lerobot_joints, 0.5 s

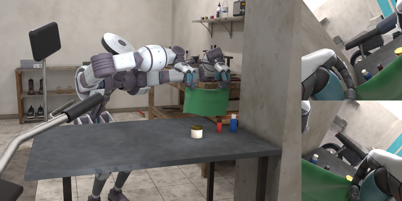R joints 151 19 -88 105 -124 109 -81, 794 51 999, 28 -14 -95, 87 -38 31, 0, tips 25 54 132, 27 73 135, 9 55 79. L joints 137 57 -73 102 76 -59 26, 875 226 998, 29 -13 -95, -87 38 -32, 0, tips 24 -45 133, 29 -64 135, 9 -56 79. Torso joints 176. Base. Camera 1997 -1156 1297, -77 60 -20, 62 79 0
{"right_j1.pos": 151.3, "right_j2.pos": 18.8, "right_j3.pos": -87.9, "right_j4.pos": 104.6, "right_j5.pos": -124.1, "right_j6.pos": 109.0, "right_j7.pos": -81.4, "right_grip.pos": 0, "right_thumb_x.pos": 24.5, "right_thumb_y.pos": 53.6, "right_thumb_z.pos": 132.1, "right_index_x.pos": 27.0, "right_index_y.pos": 73.3, "right_index_z.pos": 134.5, "right_middle_x.pos": 8.5, "right_middle_y.pos": 55.4, "right_middle_z.pos": 79.0, "left_j1.pos": 136.8, "left_j2.pos": 57.3, "left_j3.pos": -72.9, "left_j4.pos": 102.4, "left_j5.pos": 75.5, "left_j6.pos": -59.1, "left_j7.pos": 25.7, "left_grip.pos": 0, "left_thumb_x.pos": 24.0, "left_thumb_y.pos": -45.4, "left_thumb_z.pos": 133.2, "left_index_x.pos": 29.2, "left_index_y.pos": -63.8, "left_index_z.pos": 135.1, "left_middle_x.pos": 8.9, "left_middle_y.pos": -55.8, "left_middle_z.pos": 78.9, "t1.pos": 176.2, "forward.pos": 0.0, "left.pos": 0.0, "turn_left.pos": 0.0}

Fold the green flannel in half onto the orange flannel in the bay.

{"right_j1.pos": 151.7, "right_j2.pos": 3.7, "right_j3.pos": -92.5, "right_j4.pos": 88.0, "right_j5.pos": -131.4, "right_j6.pos": 105.3, "right_j7.pos": -81.7, "right_grip.pos": 0, "right_thumb_x.pos": 25.4, "right_thumb_y.pos": 58.4, "right_thumb_z.pos": 129.9, "right_index_x.pos": 27.3, "right_index_y.pos": 68.2, "right_index_z.pos": 132.1, "right_middle_x.pos": 8.5, "right_middle_y.pos": 55.2, "right_middle_z.pos": 79.2, "left_j1.pos": 132.1, "left_j2.pos": 61.7, "left_j3.pos": -69.4, "left_j4.pos": 91.5, "left_j5.pos": 83.1, "left_j6.pos": -49.0, "left_j7.pos": 8.0, "left_grip.pos": 0, "left_thumb_x.pos": 25.0, "left_thumb_y.pos": -52.5, "left_thumb_z.pos": 130.1, "left_index_x.pos": 29.8, "left_index_y.pos": -57.0, "left_index_z.pos": 131.3, "left_middle_x.pos": 8.9, "left_middle_y.pos": -55.9, "left_middle_z.pos": 78.9, "t1.pos": 175.2, "forward.pos": 0.1, "left.pos": 0.1, "turn_left.pos": 0.0}
